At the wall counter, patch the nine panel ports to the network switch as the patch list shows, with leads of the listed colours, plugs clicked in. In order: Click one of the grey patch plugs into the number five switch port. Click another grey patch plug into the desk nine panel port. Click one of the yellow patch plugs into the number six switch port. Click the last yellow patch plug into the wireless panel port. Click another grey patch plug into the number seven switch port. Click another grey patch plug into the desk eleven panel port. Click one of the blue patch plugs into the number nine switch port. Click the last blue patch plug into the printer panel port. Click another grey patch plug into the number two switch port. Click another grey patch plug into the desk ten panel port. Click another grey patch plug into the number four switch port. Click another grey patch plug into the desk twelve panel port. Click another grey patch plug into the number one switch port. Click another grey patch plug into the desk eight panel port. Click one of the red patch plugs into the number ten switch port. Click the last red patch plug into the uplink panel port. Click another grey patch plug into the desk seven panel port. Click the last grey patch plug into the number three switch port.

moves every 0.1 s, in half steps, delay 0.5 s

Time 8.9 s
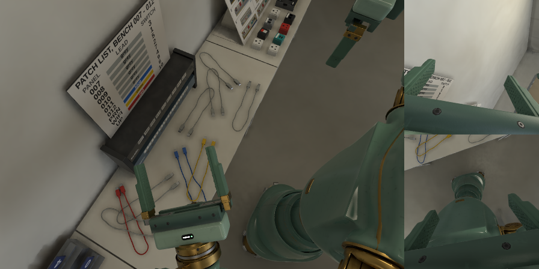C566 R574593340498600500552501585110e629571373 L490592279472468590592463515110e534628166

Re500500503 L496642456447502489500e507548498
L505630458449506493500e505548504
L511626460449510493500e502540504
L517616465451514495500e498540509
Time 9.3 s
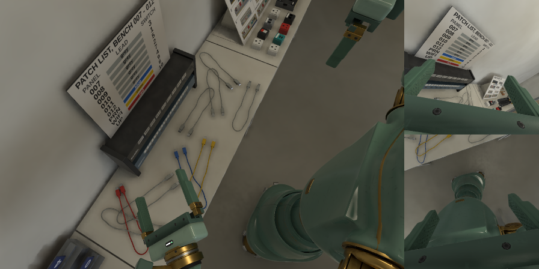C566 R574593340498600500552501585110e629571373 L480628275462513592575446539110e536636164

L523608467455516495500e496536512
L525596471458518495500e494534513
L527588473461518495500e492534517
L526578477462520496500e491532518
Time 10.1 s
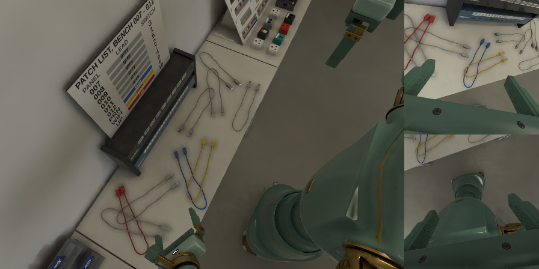C566 R574593340498600500552501585110e629571373 L484679260477571566578474556110e538655166

L517540488474520500500e488518519
L514532488477518500500e489516517
L512526491480518502500e491516518
L511524493483516502500e492514517
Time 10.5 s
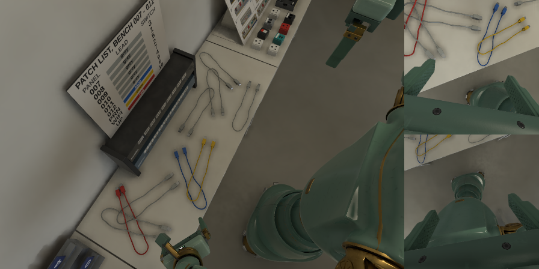C566 R574593340498600500552501585110e629571373 L489693256486585550586486548110e536661169

L508520493484514500500e492512514
L507516495487512500500e492510514
L505512497489510501500e494508511
L504506498490508503500
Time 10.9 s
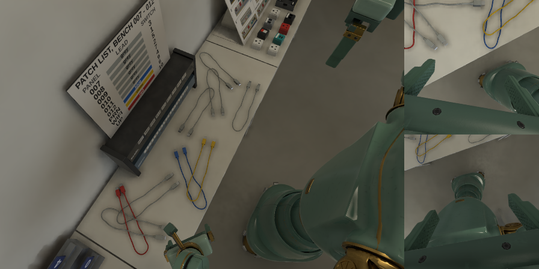C566 R574593340498600500552501585110e629571373 L492701253492593536593494537110e534666173

L504504498494506501500
L501502498497504500500
L501502498
hold
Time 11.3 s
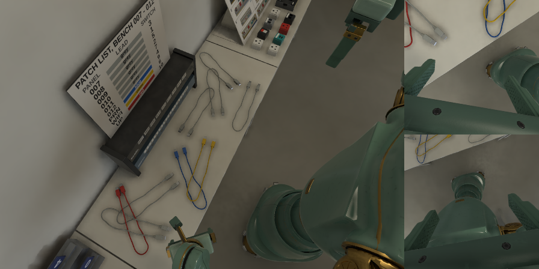C566 R574593340498600500552501585110e629571373 L493705252494596527596498528110e532669176

hold
hold
hold
hold
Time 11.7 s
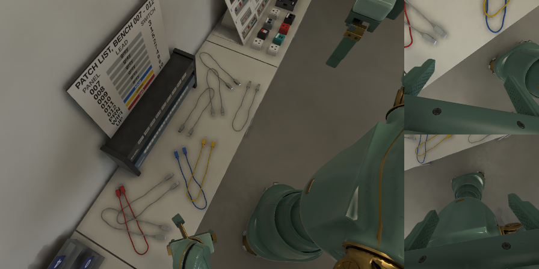C566 R574593340498600500552501585110e629571373 L493706252494597524597500524110e532669178

R498502499
R493506499499500502500
R486512499496498502500
R479520501496498502500e487510510
R473526499494498501500e484512510
R465532496493500502500e477516513
R459538493489500504500e474522517
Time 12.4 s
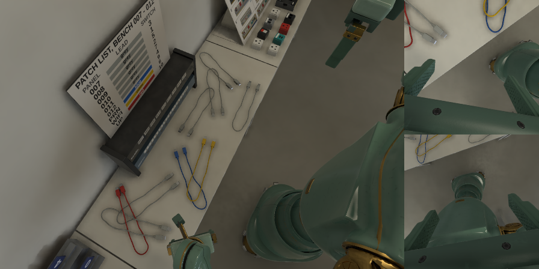C566 R573593340498600500552501585110e629571373 L494706252494597524597500524110e532669178

R455544490486500504500e471528521
R450550483481502505500e467534522
R446554475478504506500e463538524
R445558467473506505500e462542526
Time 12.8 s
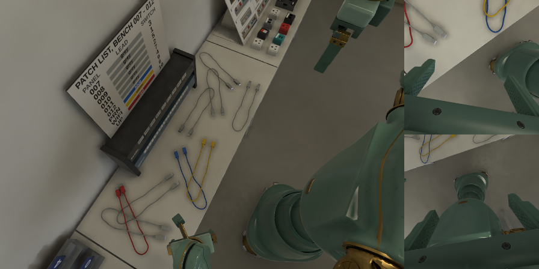C566 R568598340497600496551505586110e626573375 L494706252494597524597500524110e532669178

R445562457466508504500e461548528
R444562448459510503500e461556528
R446560440455514503500e461562528
R446556432448520498500e461570528
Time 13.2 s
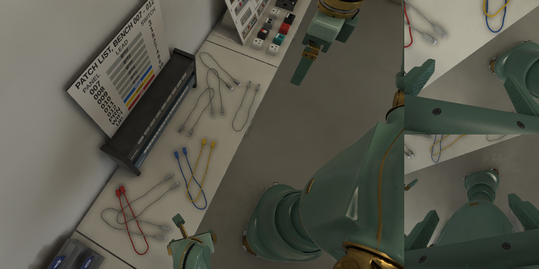C566 R558607337494599486552515584110e619579379 L494706252494597524597500524110e532669177

R448548426444526494500e462574526
R451540423437530489500e465582526
R454530423431534484500e469586524
R453522427426538478500e474594523
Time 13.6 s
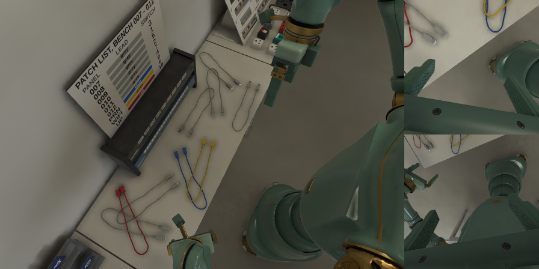C566 R547620328491592463556536574110e611588384 L494707252494597524597500524110e532669178

R450514438422544469500
R447508451420546463500
R445504467418548456500
R441506484414550450500
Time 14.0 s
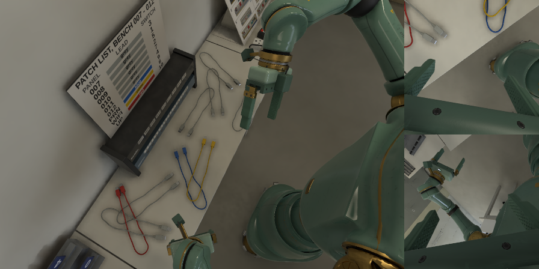C566 R536630313485572432571556543110e603603389 L494706252494597524597500524110e532669177

R439512503414552445500
R440522521414552440500
R443530534414552440500
R447536545416550442500
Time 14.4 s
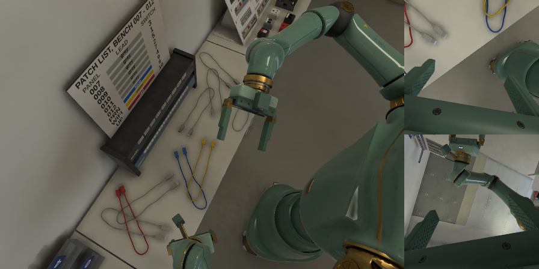C566 R525633301472532410588546489110e598623392 L494706252494597524597500524110e532669178

R450544560413550436500
R454562575406548426500
R460588583402546418500
R474616581404542415500e531584476
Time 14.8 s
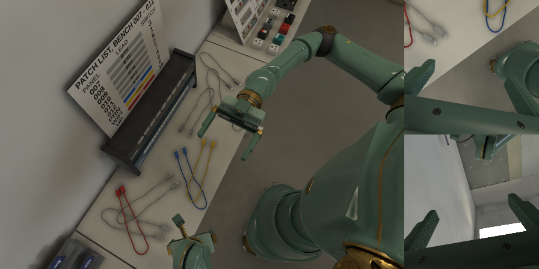C566 R512636302444495417583489445110e598644393 L494706252494597524597500524110e532669178

R491638569413540414500e535580474
R514652554420538414500e537572473
R537656534427534415500e538564471
R556656516431532416500e539560472
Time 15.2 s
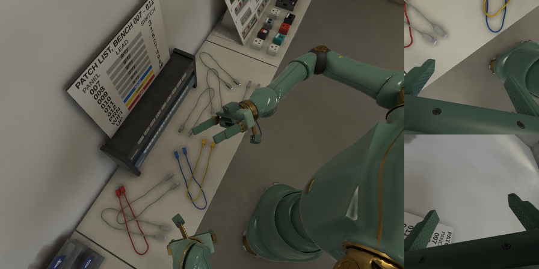C566 R502647316415487450540421453110e602663390 L494706252494597524597500524110e532669178

R569644503439528419500e537552473
R573620501448522426500e533540480
R561584513459516439500e528522494
R544550525466514453500e519504505
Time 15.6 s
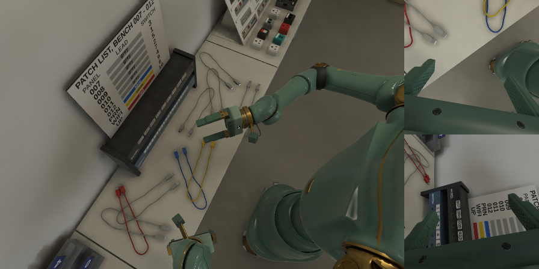C566 R502676329405520475477403509110e609678386 L493706252494597524597500524110e532669177

R532524533471510462500e514494511
R527510534475508470500e512492514
R523502529476506476500e512492514
R521498524479506478500e510492513
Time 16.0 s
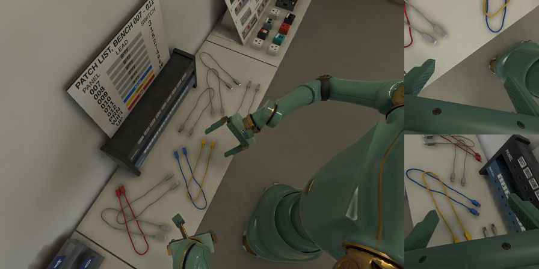C566 R515703330422557474439440551110e617689380 L494706252494597524597500524110e532669177

R520494520481504482500e507492511
R518492516484502485500e507494511
R516492512484502488500e507496508
R513492510487502490500e503496505
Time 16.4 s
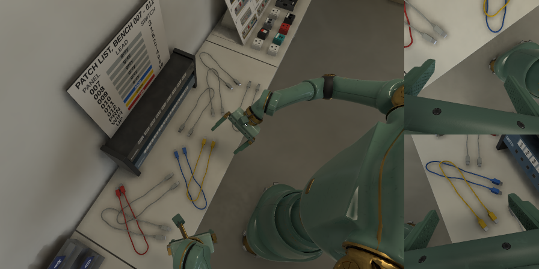C566 R522709337436569466431469566110e621689382 L494707252494597524597500524110e532669178

R509494507491500493500e503498502
R505494504e502498501
R503498500497500498500
hold
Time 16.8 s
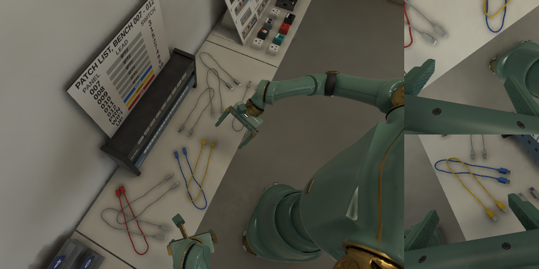C566 R526707341444571458431487571110e623688384 L494706252494597524597500524110e532669178

R502500501500500500500
hold
hold
hold
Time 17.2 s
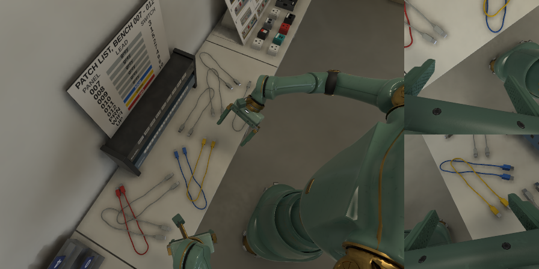C566 R528706342446571454431494572110e623687385 L494706252494597524597500524110e532669178

B503499501
B508498501
B512497502
B515497503
B519496504
